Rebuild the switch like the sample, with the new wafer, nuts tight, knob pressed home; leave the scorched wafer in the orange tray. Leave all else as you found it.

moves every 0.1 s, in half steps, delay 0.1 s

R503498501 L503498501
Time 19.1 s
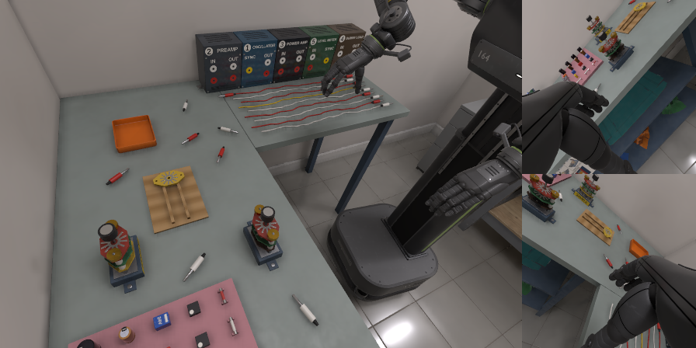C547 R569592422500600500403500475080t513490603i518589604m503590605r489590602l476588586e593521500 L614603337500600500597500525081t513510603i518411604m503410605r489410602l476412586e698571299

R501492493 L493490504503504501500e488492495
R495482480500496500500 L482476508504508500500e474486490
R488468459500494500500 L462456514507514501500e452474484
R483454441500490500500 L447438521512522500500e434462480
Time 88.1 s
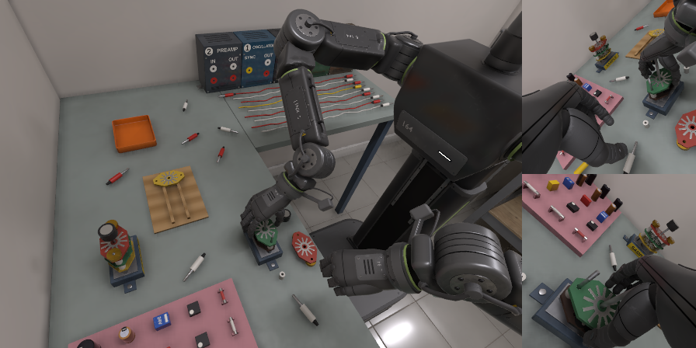C547 R516633334499600500409499459054t513507605i518573606m503574606r490571602l477572592e529555412 L545609299500597525600500499015t512480605i512441605m505463562r492466556l482467550e636585260

Rt500498500i500497500m500496500
Rt500508500i500497500m500500499r500497500l500497500
Rt501517498i500493499m500498499
Rt501523496i500490499m500496499
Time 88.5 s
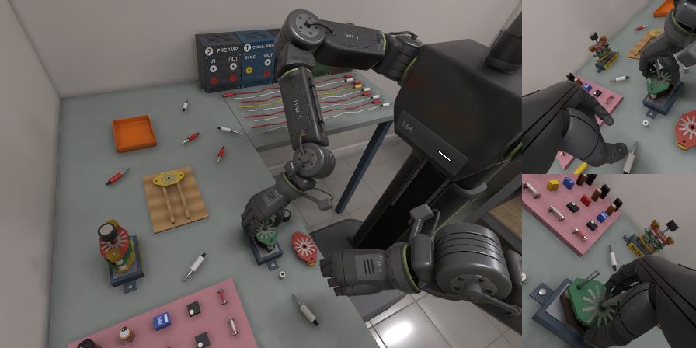C547 R516633334499600500409499459049t513508605i518570606m503570605r490568602l477569592e529555412 L545609299500597525600500499015t512480605i512441605m505463562r492466556l482467550e636585260

R501488502t501520497i500489499m500494499
R499468503t501521496i500485498m500490499r500496500l500497500
R499450503t501518497i500488499m500491499
R499438503t501514498i500491499m500495499e506462510
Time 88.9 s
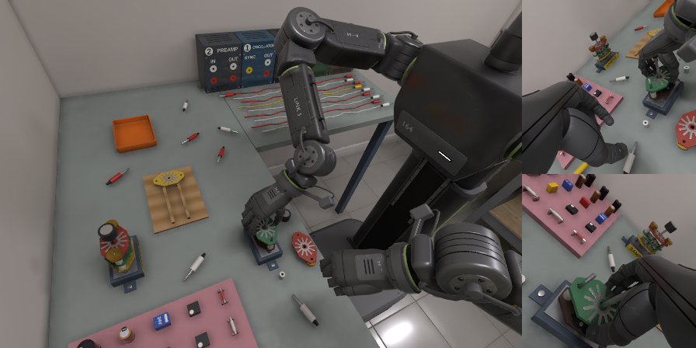C547 R516629334499600500409499459047t513510605i518569605m503569605r490565602l477566592e530553413 L545609299500597525600500499015t512480605i512441605m505463562r492466556l482467550e636585260

R502434503t500511499i499494500m500496500r500499500e508460509
R502432503t500509500i499495500m500497500e509460511
R503436501t500507500i500496500m500498500e507468512
R501440502i500495500m500496500e508470509
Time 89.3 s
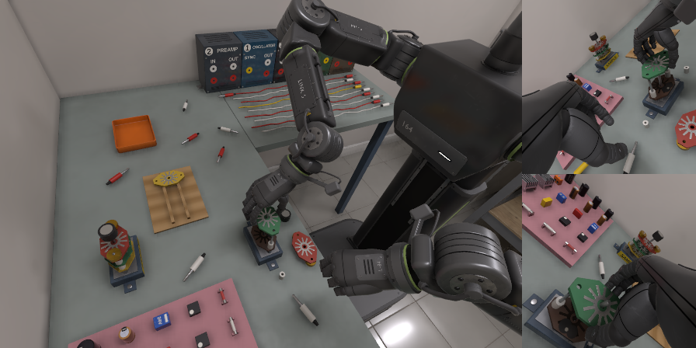C547 R516619334499600500409499459048t513509605i517569605m503570605r490565602l477565592e531548414 L545609299500597525600500499015t512480605i512441605m505463562r492466556l482467550e636585260

R501454502t500511499i500493499m500496499
R501472502t501518498i500490499m501494499
Rt501524496i500487499m501493499r500498500
Rt501523496i500488499
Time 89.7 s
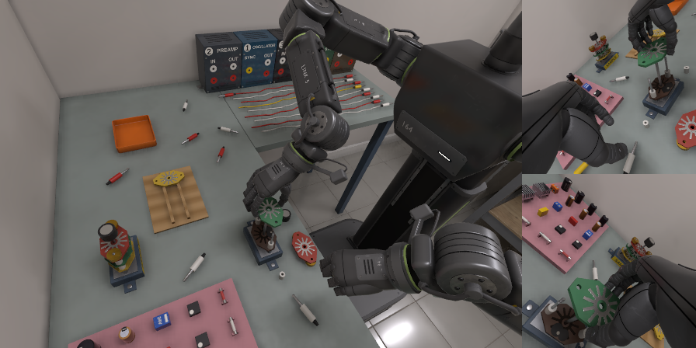C547 R516612333499600500409499459047t513509605i518569605m503569605r490565602l477565592e532543416 L545609299500597525600500499015t512480605i512441605m505463562r492466556l482467550e636585260

R502498503t501517497i499491499m500495499
Rt500512498i499493499m500496499
R504498507t500507499i500496499m500497499r500499500
R516498521t500506500i500497500m500498500
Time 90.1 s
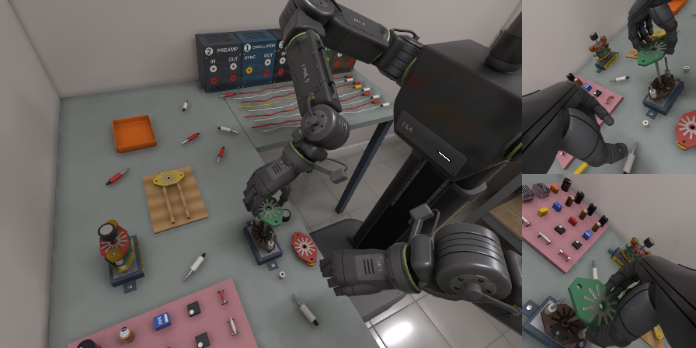C547 R516612334499600500409499459047t513509604i517569605m504569605r489565602l477565592e532543416 L545609299500597525600500499015t512480605i512441605m505463562r492466556l482467550e636585260

R532496540t500505500
R550494564i500497500r500500499
R564492581t500509499i500494499m500496499e502480561
R565498583t501514499i500492499m500495499r500499500e504480560
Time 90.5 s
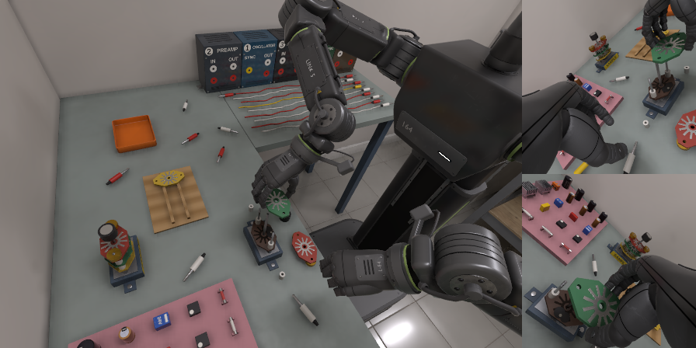C547 R521611341499600500409499459049t513508604i518569605m504570606r489565602l477565592e531542420 L545609299500597525600500499015t512480605i512441605m505463562r492466556l482467550e636585260

R557510573
R545526555t500512499i500495500m500497499
R532544540t500509500i500496500m500498500
R521568525t500507500i500497500
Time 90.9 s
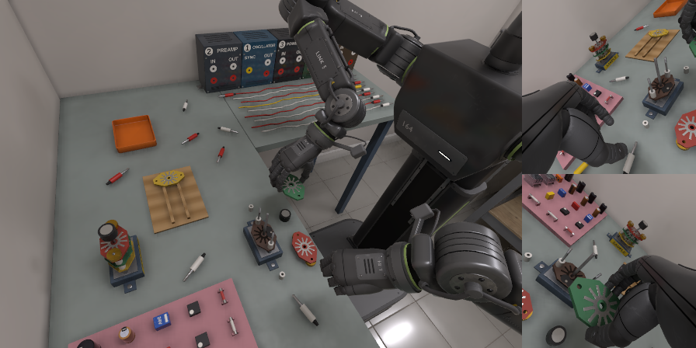C547 R530614352499600500409499459048t513509604i518569605m504569605r489565602l477565592e531540429 L545609299500597525600500499015t512480605i512441605m505463562r492466556l482467550e636585260

R512586514i500496500e485548481
R507600508t500510499i499494500m500496499
R502602503t500513499i499493500m500495499r500498500
R503596501t501514498i499492499
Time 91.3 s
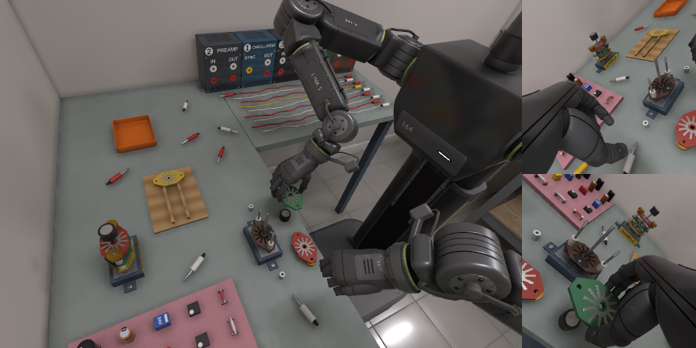C547 R532628355499600500409499459048t513509605i517569605m504569605r489565602l477565592e529548428 L545609299500597525600500499015t512480605i512441605m505463562r492466556l482467550e636585260

R501584502t500513499e491558475
R502564503t500512499i500493499e495544480
R502544503t500509500i500495500m500497500
R504524503t500508500i500496500m500498500
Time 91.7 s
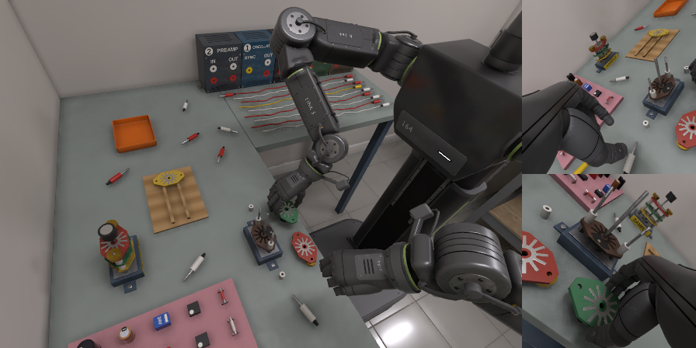C547 R532642355499600500409500459048t513509605i517569605m503569605r489564602l477565592e527558424 L545609299500597525600500499015t512480605i512441605m505463562r492466556l482467550e636585260

Rt500507500i500497500
R501502502t500510499i500495500m500497499
Rt500517498i500491499m500495499r501498499
Rt501524496i500487499m500493499r501497499
Rt501522496i500488498
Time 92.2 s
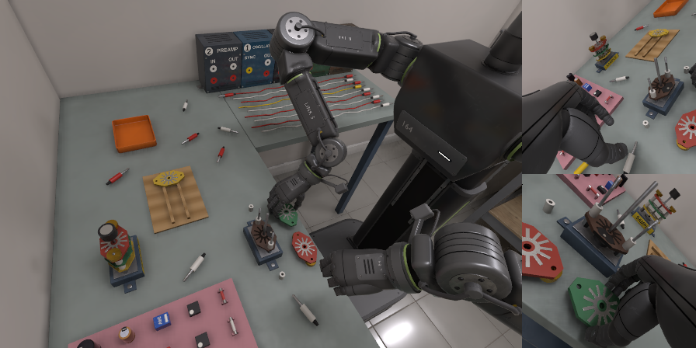C547 R532645355499600500409499459047t513509604i518569605m503569605r490564602l477565592e527560423 L545609299500597525600500499015t512480605i512441605m505463562r492466556l482467550e636585260

Rt500517497i500491499m500496499r500498500
R501498502t500508500i500496500m500498500r500499500
Rt500500501i500500501m500500499r500499500
R501496502t500499500i500501500m500501500r500501500l500501500 L503496501
R501496502t500499500i500501500m500502500r500502500l500502500 L503494501
R501496502t500499499i500502499m500502500r500503500l500503500
R501494502t500498500i500503500m500503500r500503500l500504500
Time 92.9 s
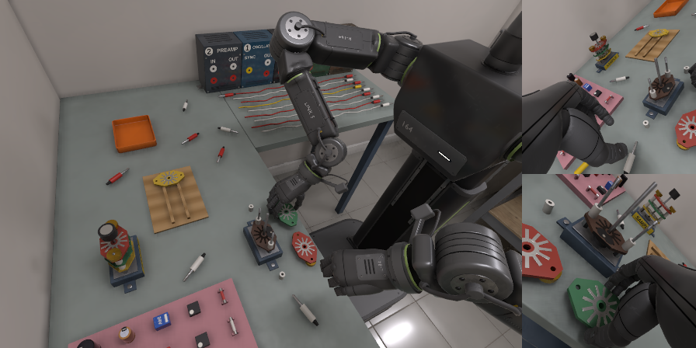C547 R532644355499600500409499459051t513507605i518570606m503571605r489565602l477567592e527560423 L545608299500597525600500499015t512480605i512441605m505463562r492466556l482467550e636585260

R501484502t500495500i500505500m500505500r500510500l501507500 L497498506
R501464502t500496500r500510500l501507500 L491504512
R501434502i500503500e506454515 L482506521
R501402502l500504499e511432524 L475508528502500499500
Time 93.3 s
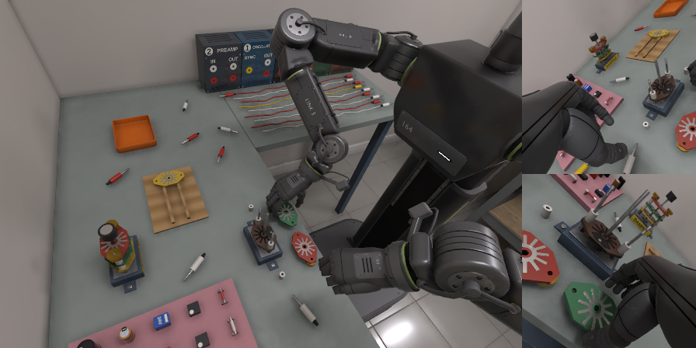C547 R532641355499600500409499459060t513503605i518575605m503576605r489575602l477575592e527558424 L544609300500597525600500499015t512480605i512441605m505463562r492466556l482467550e635585260

R497384499e516422525 L465506536
R490388494e518428524 L459508541503500501500
R481408487500498500500 L455508546504500500500
R477434483499490498500 L451508548
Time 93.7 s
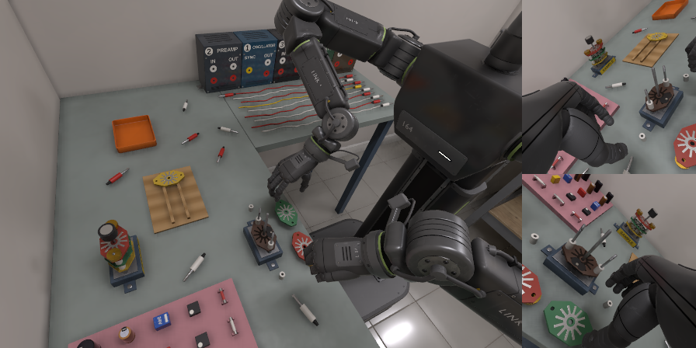C547 R531622354499600500409499459061t513502605i518576605m503576605r489577602l477578591e529546428 L538610305501597526600500499015t512480605i512441605m505463562r492466556l482467550e628587262

R468454479499478498500 L450508549504500500500
R460466474496466497500 L450508549
R449474467496458497500 L454508544504498503500
R441482460496454497500 L462506538504498503500
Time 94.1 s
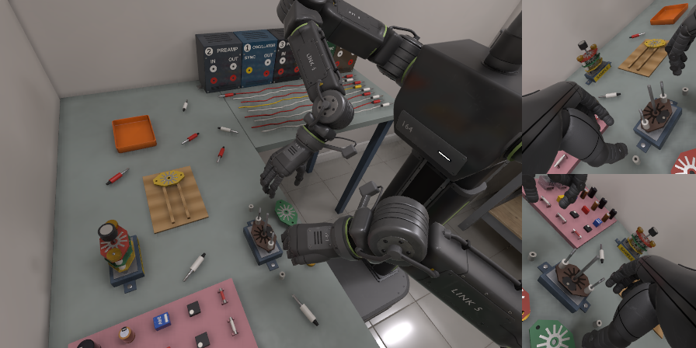C547 R525614349501600499416500446061t513502605i518576605m503576605r489577602l477578591e531542431 L529612313501596528600499499015t512480605i512441605m505463562r492466556l482467550e618590267

R440490458496456497500e496510497 L471506530
R443494461495462498500e496510493 L479504523503500501500
R458496471496472500500 L487502517
hold
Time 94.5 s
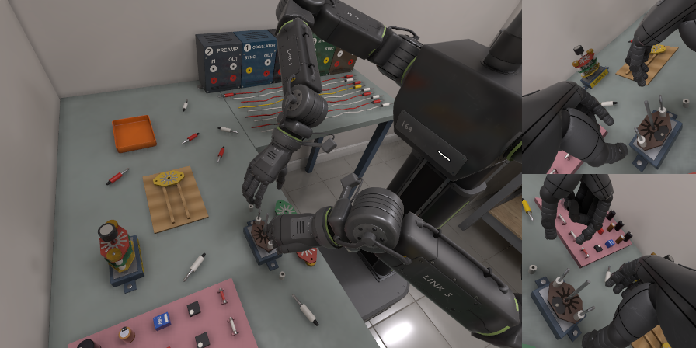C547 R515613342503600498431501427061t513502605i518576605m503576605r489577602l477578591e530543432 L523613318500595530600500499015t512480605i512441605m505463562r492466556l482467550e611591270

R493500495
hold
hold
R501500502500500500500
hold
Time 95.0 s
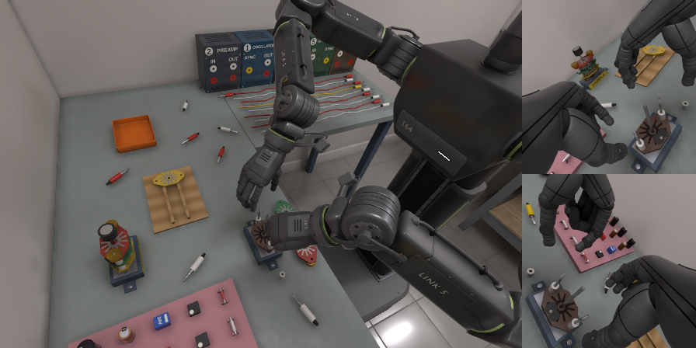C547 R513613341503600497435500424061t513502605i518576605m503576605r489577602l477578591e530544432 L523613319500595530600500499015t512480605i512441605m505463562r492466556l482467550e610591271

R501498502
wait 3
R503500501
R504500500
hold
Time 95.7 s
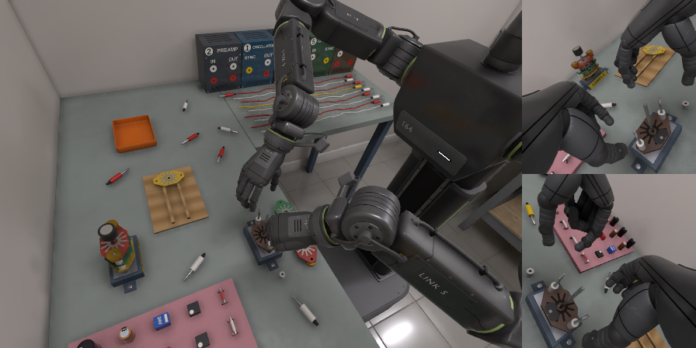C547 R513613341503600497435500424061t513502605i518576605m503576605r489577602l477578591e530544432 L523613319500595530600500499015t512480605i512441605m505463562r492466556l482467550e610591271

hold
L503498501
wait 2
R501512502t500506500i500495500m500494500r500494500l500496501 L498510508e495498503
R501526502t500511500i500489500m500489500r500489500l500491501 L494522517
R501542502t500512500i500489500m500488500r500488500l500487501 L490536526
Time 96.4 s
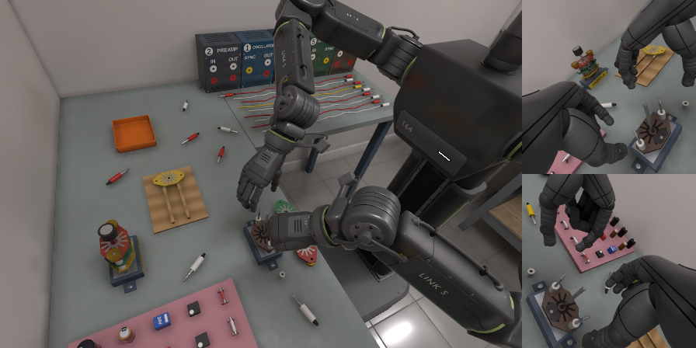C547 R513613340503600497435500424059t513503605i518575605m503575605r489575602l477577591e530544431 L523613319500595530600500499015t512480605i512441605m505463562r492466556l482467550e610591271

R501554502t500511500i500489500m500488500r500488500l500488500 L489546529
R501562502t500501500i500499500m500499500r500494500l500494500 L491552526
R503564501t500508498i500495499m500498499r500495500l500496500 L495554519
R503560501500498500500t500502500i500496500m500497500r500498500 L497558511
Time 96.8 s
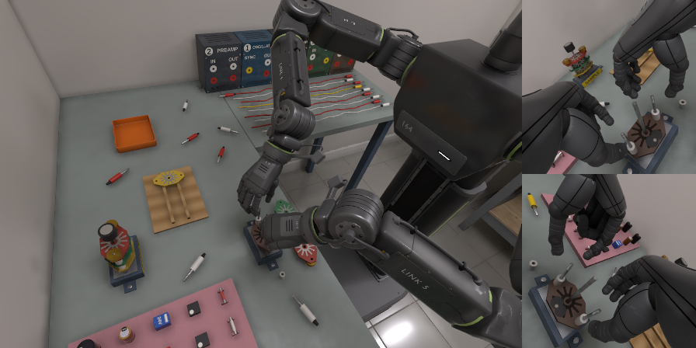C547 R513623341503600498435500424035t513515605i518563606m503563605r489561602l477563592e528551430 L520622324501595530600500499015t512480605i512441605m505463562r492466556l482467550e608595274

R503550501t500504500e495526487 L500558504
R503538501t500503500i500498500m500499500 L501550502
R503530501t501514497i500493498m500497499 L503538501
R503522501t500501500i500498500m500499500 L503530501
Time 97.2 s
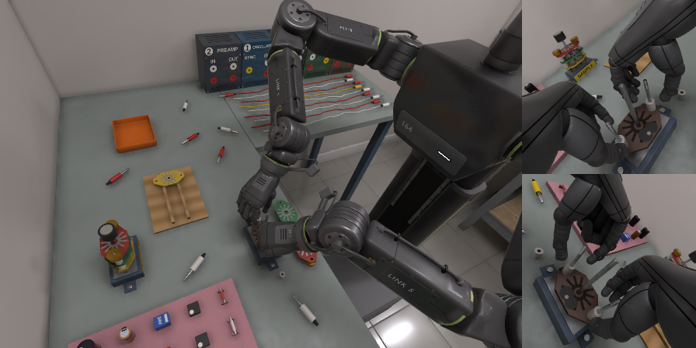C547 R513631341503600498435500424027t513519604i518559605m503559605r489559602l477561592e528555428 L520630324500595530600500499015t512480605i512441605m505463562r492466556l482467550e609599275

R501520502i500501501 L503524501
L501514502
Ri500502500
R503500501
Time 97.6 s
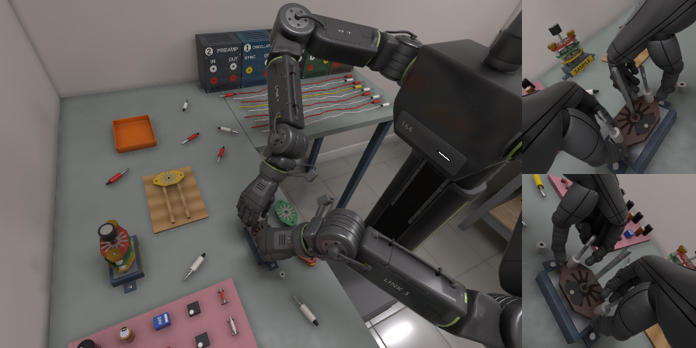C547 R513635341503600498435500424024t513522604i518558606m503558605r489559602l477561592e527557428 L520635324500595530600500499015t512480605i512441605m505463562r492466556l482467550e610601276

hold
hold
Rt500504500i500495500m500495500r500495500l500495500 Lt500494500i500505500
hold
Rt500504500i500495500m500495500r500495500l500495500 Lt500494500i500506500
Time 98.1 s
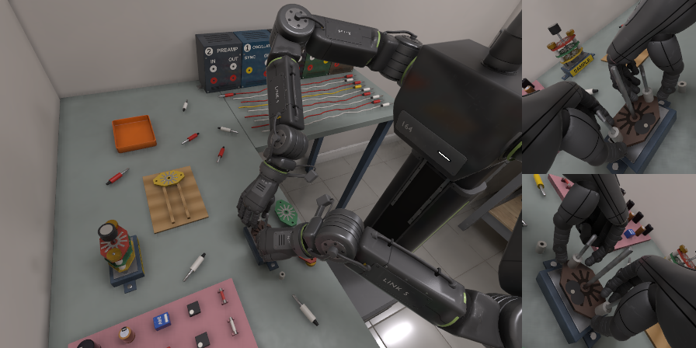C547 R513635341503600498435500424021t513522604i518556605m503556605r489557602l477558592e527557428 L520635324500595530600500499012t512478605i512443605m505463562r492466556l482467550e610601276

Rt500503500i500495500m500495500r500495500l500495500 Lt500495500i501506500
Rt500503500i500495500m500495500r500495500l500495500 Lt500495500i501506500
Rt500503500i500495500m500495500r500495500l500494500 Lt500495500i501506500
Rt500504500i500494500m500495500r500495500l500494500 Lt500499500i500503500
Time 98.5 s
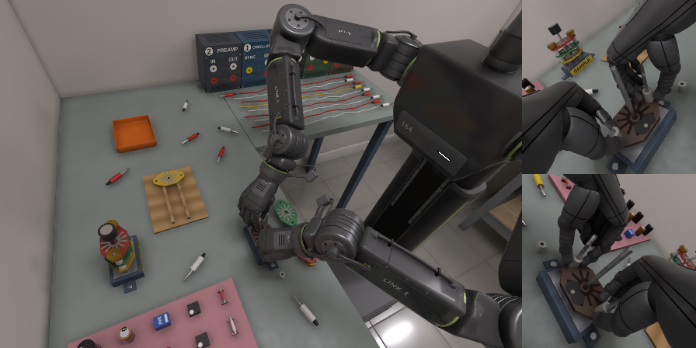C547 R513635341503600498435500424011t513526604i518550605m503550605r489551602l477552592e527557428 L520635324500595530600500499003t512472605i513450606m505463562r492466556l482467550e610601276

Ri500494500m500495500r500495500l500494500 Lt501495498i501505498m500500499r500500499l500500499
Rt499499500i500494500m500499500r500495500l500495500 Lt501493497i501506497m500500497r500500497l500500498
Rt500503499i500498499m500499499r500494500l500495500 Lt501491497i501508497
Rt500507498i499497498m500499499 Lm500500497l501500498
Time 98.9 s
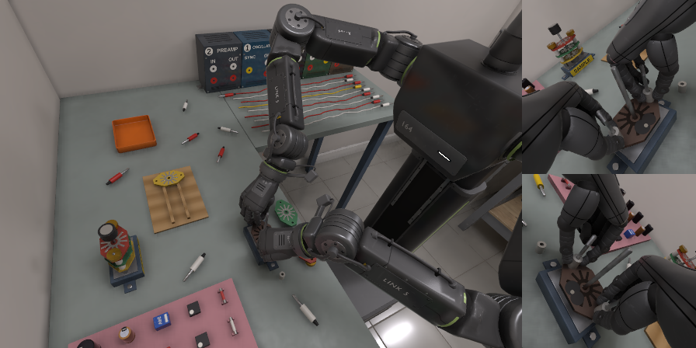C547 R513635340503600498435500424007t513527604i518546607m503547606r489544602l476544592e527557427 L520635324500595530600500499002t513471604i513451605m505463560r492466553l482467549e610601276

Ri499498498m500498499 Lm500500497r500500498l501500498
R502490503t501505499i500500499 L503490501r500500498
R502476503i500500499 L503476501
R502460503i500500499 L503462501i501507498m500500498r500499498l500500498
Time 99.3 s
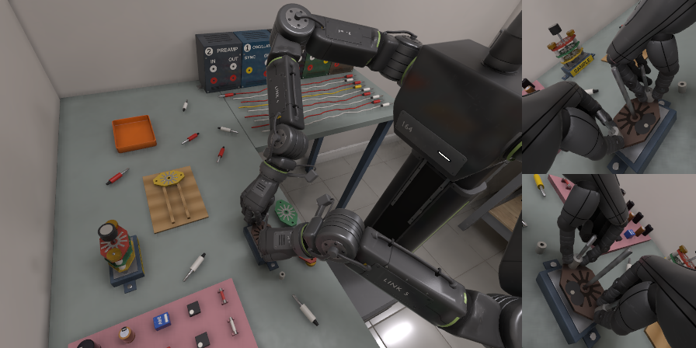C547 R513634340503600498435500424006t512528604i518545606m503547606r489541602l476542592e527557428 L520635324500595530600500499002t513471604i513451605m505463558r492467551l483467547e610601276

R504452503i500500499 L501452502
R501448502 L501446502
R501446502 L502444503
R501448502e508466502 L502446503
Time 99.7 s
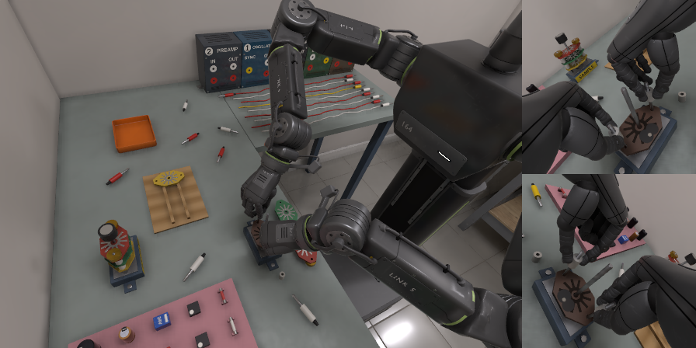C547 R513625340503600498435500424005t513528604i518545606m503547606r489541602l476542592e528552430 L520626324500595530600500499002t513471604i513451606m505463556r492466550l482467545e608597275

R504452503 L503452501
R503462501i500499499 L503464501
L503478501
R501490502
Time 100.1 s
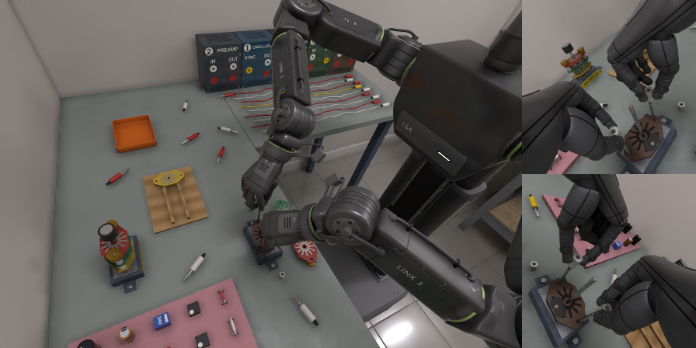C547 R513619341503600498435500424005t513528605i518545606m503547606r489541602l476542592e529548430 L520619324500595530600500499002t513471604i513451606m505463556r492466550l482467545e607595274

hold
hold
hold
R497500523 L503500480e508490491
R490502547 L504502459501500502500e519492485
